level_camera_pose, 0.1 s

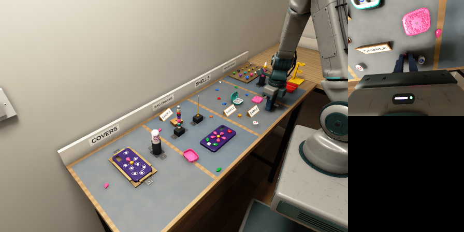R 416 598 826, 0 100 0, 76 0 65, 13. Base. Camera 611, -2 61 79, 100 4 0
R604649456500600500576500565013 B500500500

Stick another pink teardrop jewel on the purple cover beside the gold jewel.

R604648456500600500576500565010
